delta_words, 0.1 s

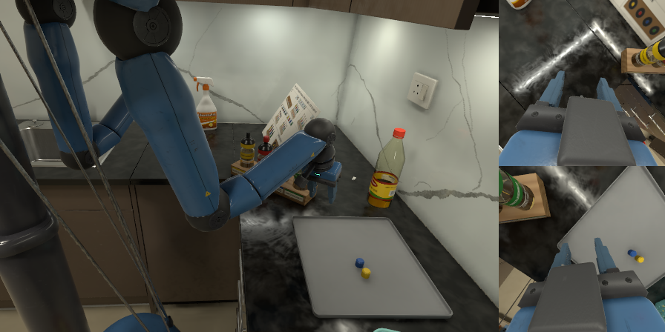R 234 488 734, 23 94 24, 82 -6 -56, 48. L -230 432 1116, 44 79 43, 70 0 -71, 64. Base. Camera 616, 2 48 88, 100 -5 0

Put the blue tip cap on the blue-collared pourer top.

R right 26 down 17 near 44 tipnear 1 ccw 7 tipleft 2 B500500500
